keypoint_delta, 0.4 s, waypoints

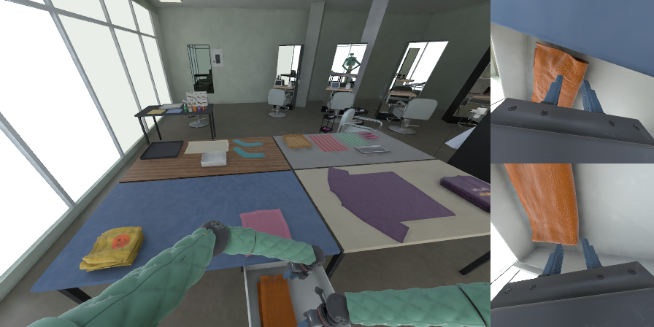R 243 954 195, -46 89 -6, 88 46 11, 36. L 220 955 384, -46 88 -6, 88 47 11, 36. Base. Head -7 33. Camera 1696, 0 55 84, 100 1 0

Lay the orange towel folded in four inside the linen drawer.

R487439499522519502537507504 L487439499528505504530522504 B500500500
